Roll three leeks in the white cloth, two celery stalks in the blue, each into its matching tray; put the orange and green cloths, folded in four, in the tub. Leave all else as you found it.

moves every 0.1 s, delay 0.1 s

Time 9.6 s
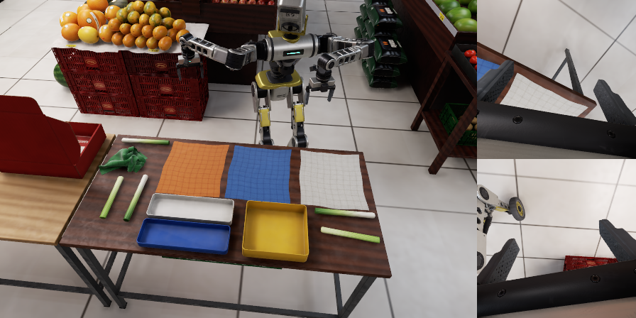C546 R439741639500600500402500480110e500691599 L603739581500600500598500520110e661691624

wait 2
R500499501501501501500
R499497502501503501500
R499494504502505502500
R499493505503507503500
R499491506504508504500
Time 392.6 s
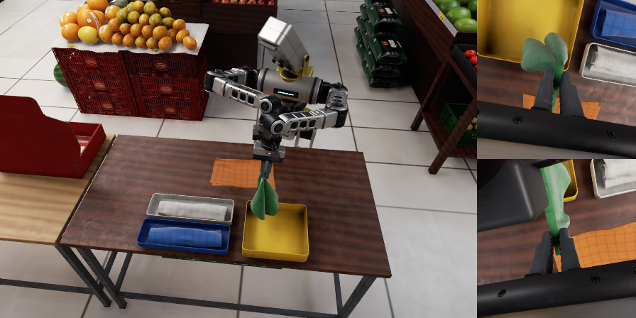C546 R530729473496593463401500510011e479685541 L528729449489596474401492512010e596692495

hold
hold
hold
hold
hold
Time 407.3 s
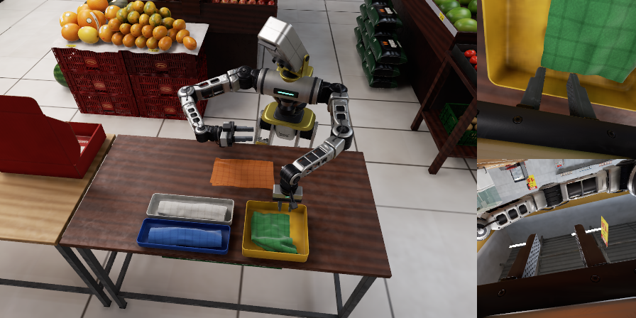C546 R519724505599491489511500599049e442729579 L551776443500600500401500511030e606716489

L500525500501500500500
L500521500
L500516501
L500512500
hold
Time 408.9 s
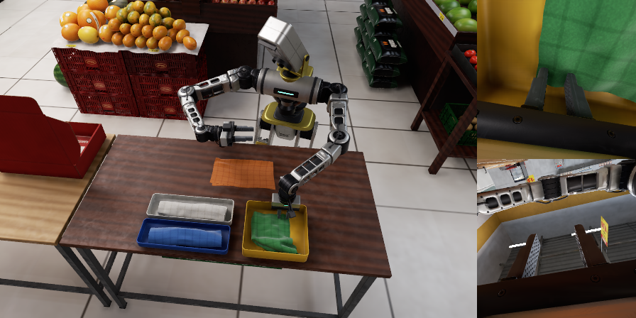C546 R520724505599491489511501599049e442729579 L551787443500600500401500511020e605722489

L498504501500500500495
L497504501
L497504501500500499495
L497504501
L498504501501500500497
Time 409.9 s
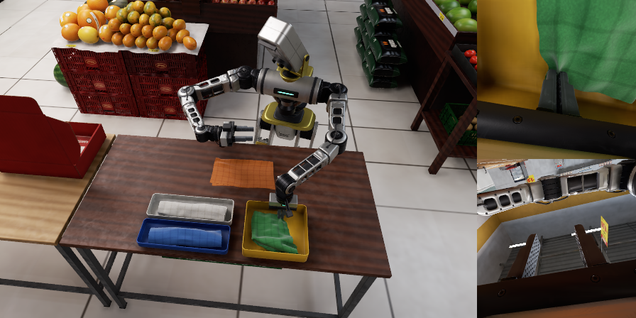C546 R520724505599491489511501599049e442729579 L548787443500600500401500510003e602722490

hold
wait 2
L500493499500501500500
L499484499499502501500
L499472498498503502500
L500465499497504502500
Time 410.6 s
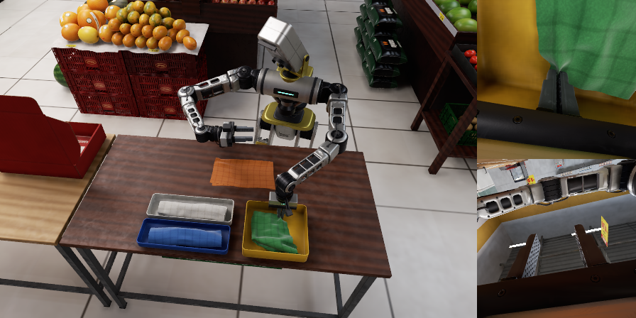C546 R519724505599491489511500599049e442729579 L548784443499600499401500512003e603721489

L500462499497504502500
L500462499497505502500
L501462500496507501500
L501462501494509501500
L502462501493510502500
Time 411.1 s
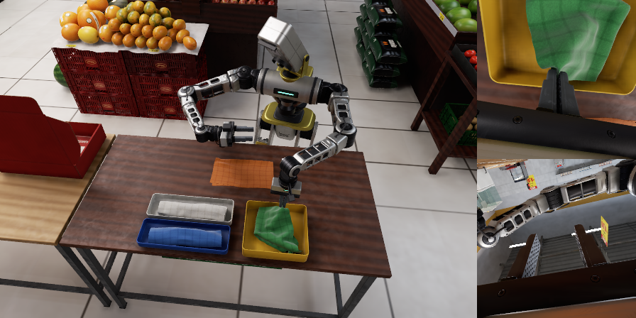C546 R519724505599491489511500599049e442729579 L548764443496600493402497521003e609711489

L503463501493511502500
L504463502493512502500
L505463503493512502500
L506463503493511502500
L506463504493511502500
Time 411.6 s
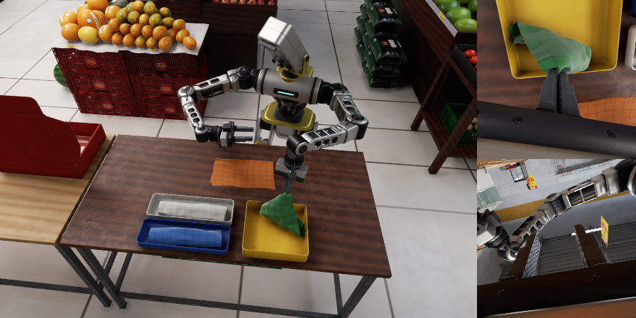C546 R519724505599491489511500599049e442729579 L550741444488597479410499544003e619699490

L507463505493512502500
L508463505492512502500
L508464505492512502500
L509464506492512502500
L510465508493513501500
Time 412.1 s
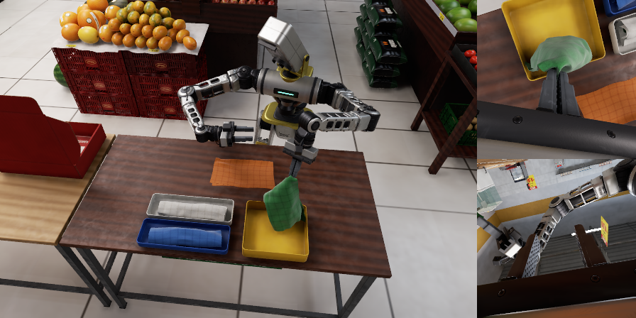C546 R519724505599491489511500599049e442729579 L554720447479593469422504563003e629692493

L511466510494515500500
L512467512494515499500
L514468513494514499500
L515470516495514499500
L515471518495514499500
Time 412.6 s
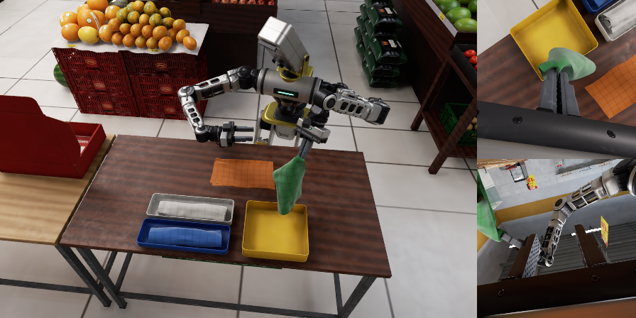C546 R519724505599491489511500599049e442729579 L560703452471589464440512579003e636688496

L516473519495513498500
L517474520495513498500
L518475522495514499500e518493511
L519477523495514499500
L519480524495515499500
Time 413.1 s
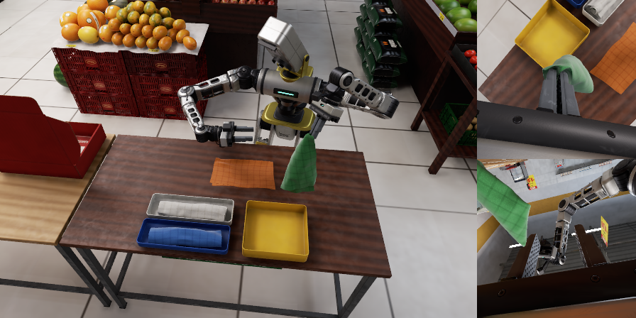C546 R519724505599491489511500599049e442729579 L571687464463586464465523591003e646684502

L520482525496515498500
L520484527498514498500
L520486530499513497500
L520488530499512497500
L519489530499512497500e515496512
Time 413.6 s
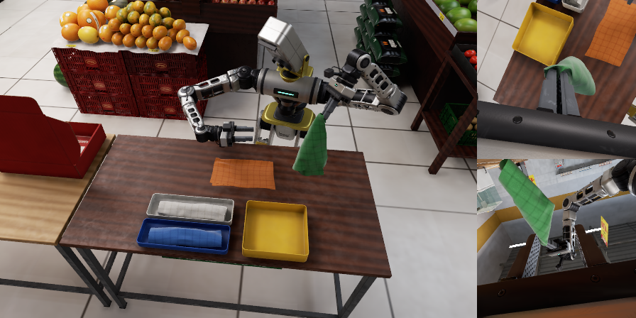C546 R519724505599491489511500599049e442729579 L581679478457585469489529595003e653684506

L518492528500511498500e516495514
L515495525500509498500e513498511
L511497520500507498500
L508498514500505499500
L504499508
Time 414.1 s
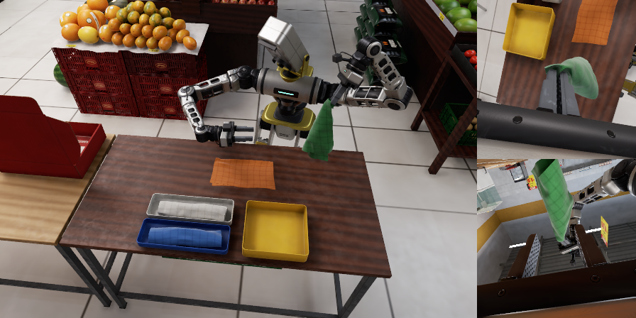C546 R519724505599491489511500599049e442729579 L590675492456586476507531595003e660683511

L502500502
hold
hold
hold
hold
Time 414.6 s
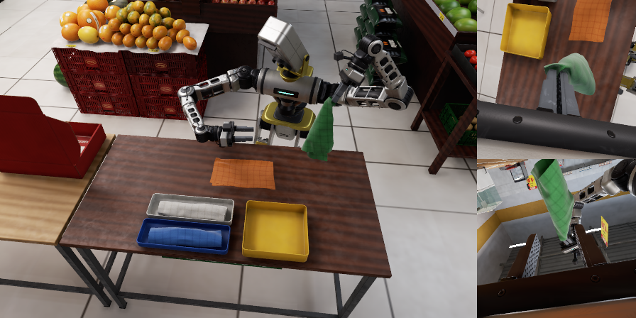C546 R520724505599491489511500599049e442729579 L591675494455586477509530595003e661683512

hold
hold
hold
hold
hold
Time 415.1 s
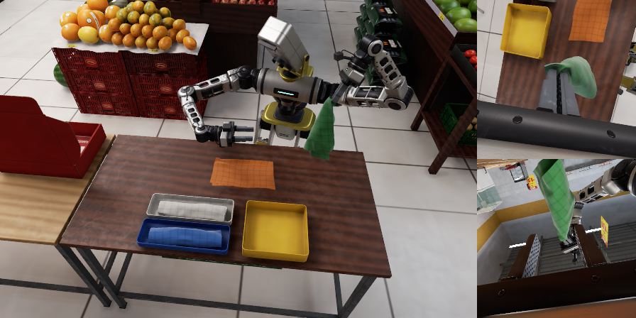C546 R519724505599491489511500599049e442729579 L591675494455586477509530595003e661683512

hold
hold
hold
hold
hold
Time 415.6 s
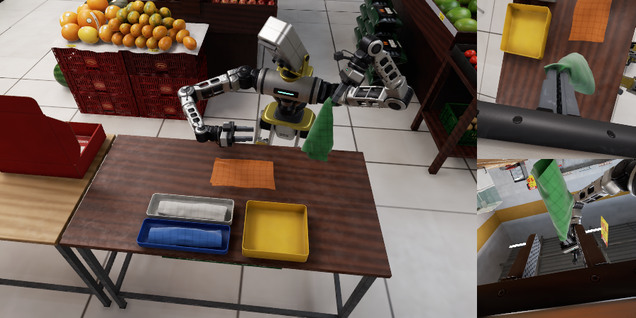C546 R519724505599491489511500599049e442729579 L591675494455586477509530595003e661683512

hold
hold
hold
hold
hold
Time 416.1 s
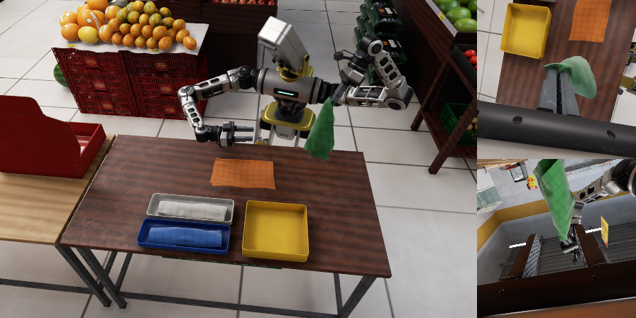C546 R519724505599491489511500599049e442729579 L591675494455586477509530595003e661683512

hold
hold
hold
hold
hold
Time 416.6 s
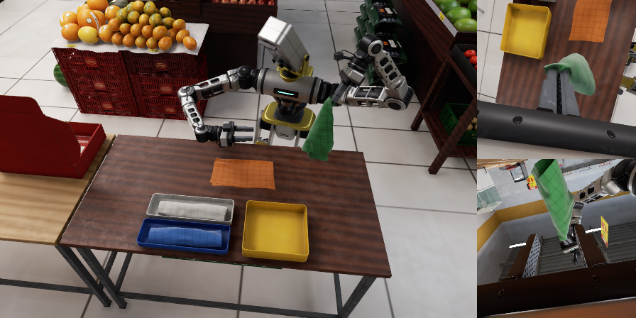C546 R519724505599491489511500599049e442729579 L591675494455586477509530595003e661683512

hold
hold
hold
hold
hold
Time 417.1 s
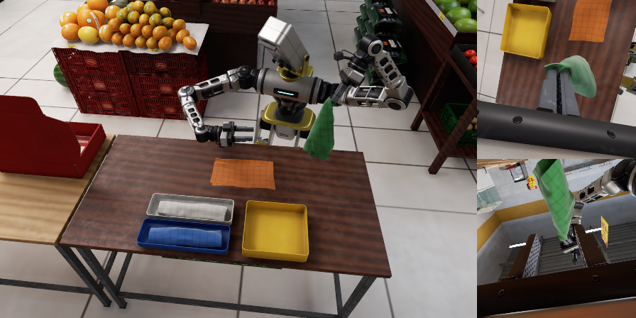C546 R519724505599491489511500599049e442729579 L591675494455586477509530595003e661683512

hold
hold
hold
hold
hold
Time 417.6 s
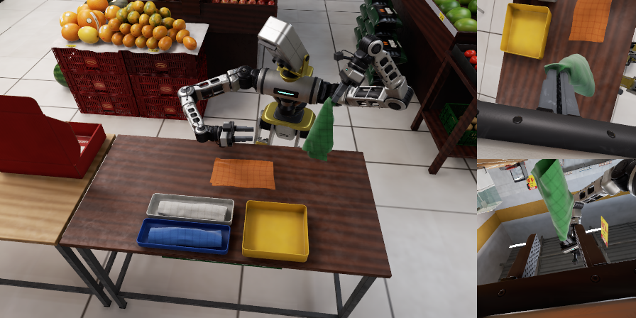C546 R519724505599491489511500599049e442729579 L591675494455586477509530595003e661683512

hold
hold
hold
hold
hold
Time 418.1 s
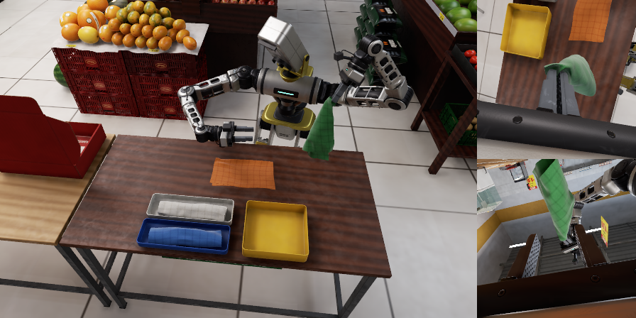C546 R519724505599491489511500599049e442729579 L591675494455586477509530595003e661683512

hold
hold
hold
hold
hold
hold
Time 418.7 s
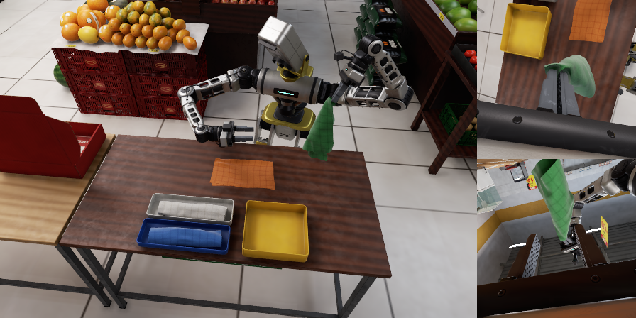C546 R519724505599491489511500599049e442729579 L591675494455586477509530595003e661683512

hold
hold
hold
hold
hold
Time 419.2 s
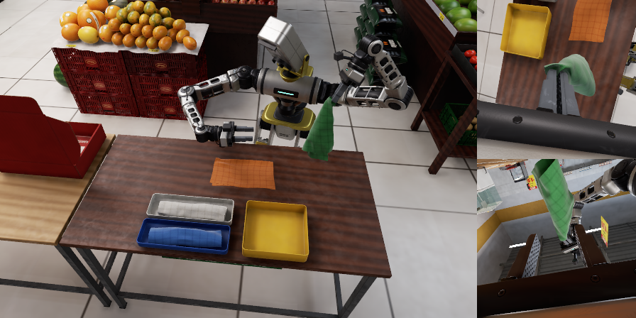C546 R519724505599491489511500599049e442729579 L591675494455586477509530595003e661683512

hold
hold
R501500500 L500500499501497501500
R503499500 L501501498503493502500
R505499499500501500500 L501502497505490502500
R505499499500502500503 L501503497505488503500
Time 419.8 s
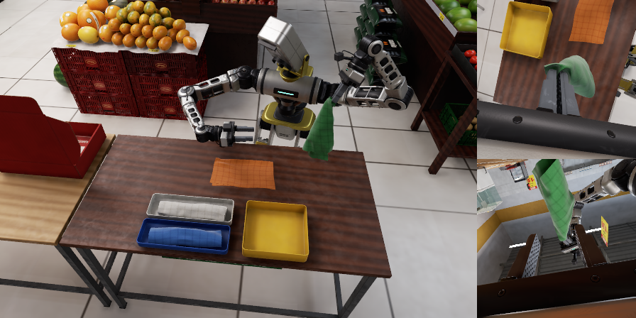C546 R520724505599491489511500599049e442729579 L591675494455586476504528596003e661683512

R505500499 L501503497505486503500
R505500500500502500500 L502503496505486503500
R505499500 L501503496506487504500
R504499500500502500500 L501503497506486504500
R505499499 L501503497506486503500
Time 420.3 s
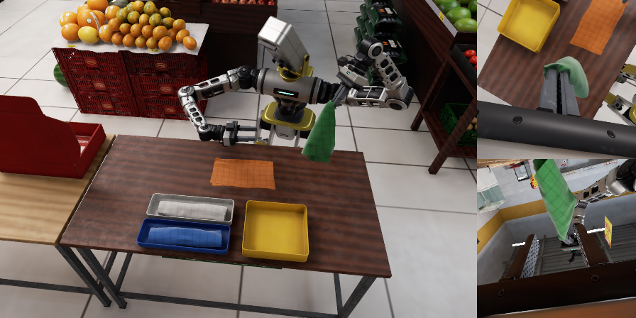C546 R523724504599491486514500599052e442730579 L591677492456586474479518596003e662684513

R505500499500501500500 L501502496505486503500
R505500499501502500500 L502503496505486503500
R505500500 L502503496505487504500
R505499500500501500500 L501503496506487504500
R505499499500502500500 L501503496506486503500
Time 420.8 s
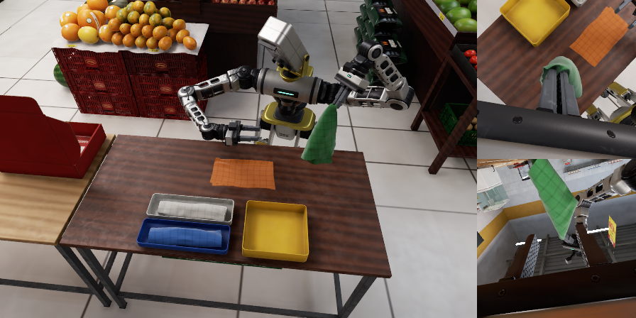C546 R526723504598491483517500599052e442730579 L592678490458586472453506588003e663685513

R505500499 L501503496505486503500
R505500500500501500503 L501503497505487503500e503498504
R506499500500502500500 L501503497506487503500
R505499499 L501502497506486504500
R505500499500501500500 L501503496505486504500
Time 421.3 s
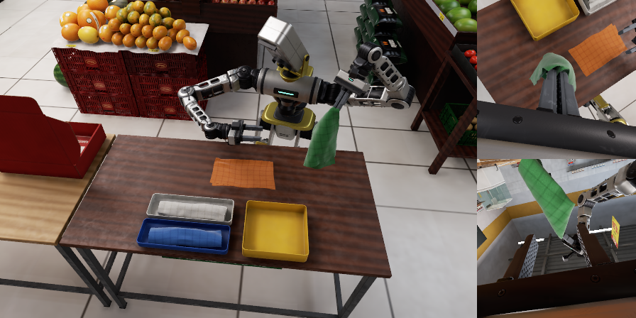C546 R529723504598491480520500598055e442730579 L593680487460587470430492571003e664684514

R505500499500502500500 L502503496505486503500
R505499500 L502503496505486503500
R505499500500502500500 L501502497505487503500
R506499499 L501503497506487503500
R505500499500501500500 L501503496506486504500
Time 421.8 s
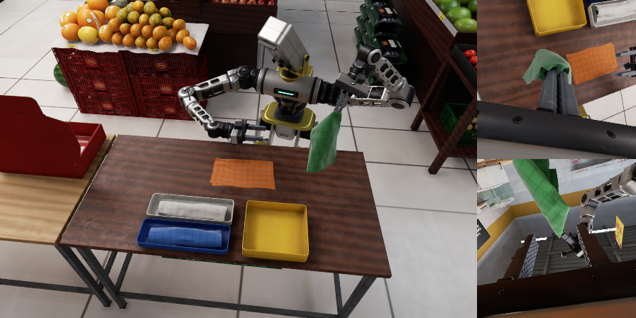C546 R531723503597491477523500597055e442730579 L594681486462587469416482552003e664684515

R505500499500502500500 L501503496505486504500
R505500500 L502503497505487503500
R505499500500501500500 L502502497506487503500
R505499500500502500503 L501502496506486503500
R505499499 L501503496505486503500
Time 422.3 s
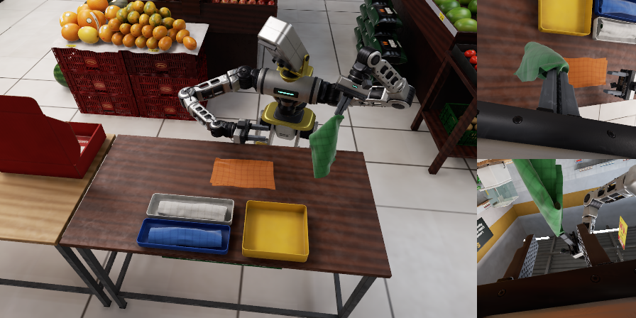C546 R534722503596491475525500597055e443730578 L594683484464588469408472526003e664684515

R504500499500501500500 L501503496505486504500
R505500499500502500500 L502503496505486504500
R506499500 L502503496506487503500
R505499500500501500500 L501503497506487503500
R505499499500502500500 L501503497505486503500e501497503
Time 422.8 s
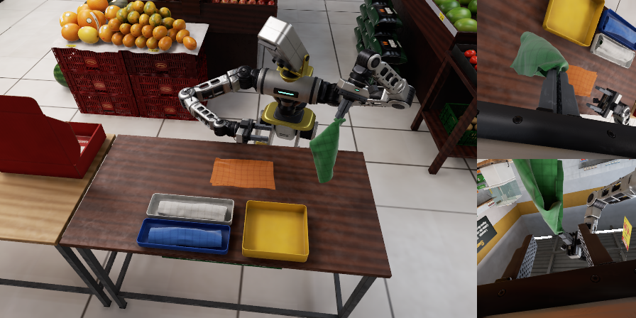C546 R537722503595491471529500596058e443731577 L595685481467589469407464498003e664684514

R505499499 L501503496505486503500
R505499500500501500500 L501502496505487504500
R505500499500502500500 L501503496506487504500
R505500500 L502503497506486503500
R505500500500501500500 L502503497505486503500
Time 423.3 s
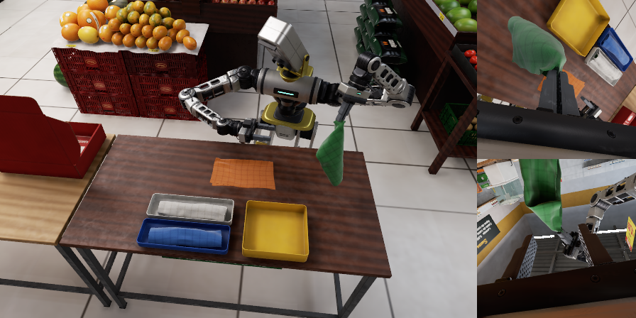C546 R540722502594491468532500595058e443731576 L596687479469590471414460467003e664683515

R505500500500502500500 L501503496505486503500
R505499499 L501503496506487503500
R505499499500501500500 L501503496505487503500
R505499499500502500500 L501502497505488503500
R504500500 L501502498504489503500
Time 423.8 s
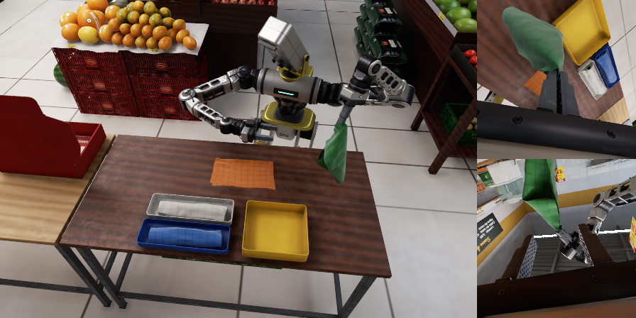C546 R543721502594491466534500594058e444731575 L596688477471591472427460445003e664683515

R503500500 L501502498503492502500
R502500500 L500502498502494502500
L500501499
L500500500501499500500
R500500500
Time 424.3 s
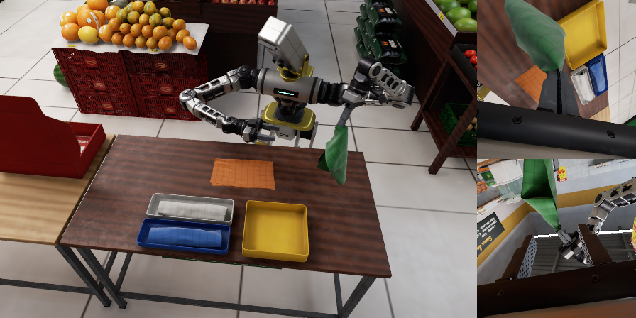C546 R544721502593491465535500594058e444731574 L597689476471592473437460433003e664684515

L500500500
hold
hold
hold
hold
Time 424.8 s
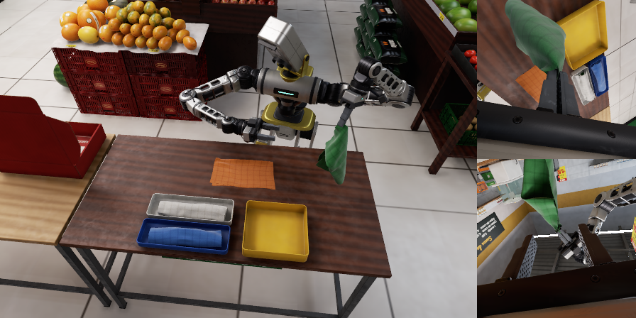C546 R544721502593491465535500594058e444731574 L597689476471592473437461433003e664683514

hold
hold
hold
hold
hold
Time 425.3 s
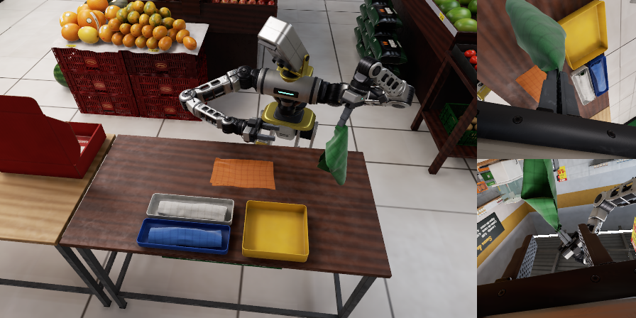C546 R544721502593491465535500594058e444731574 L597689476471592473437461433003e664684514

hold
hold
hold
hold
hold
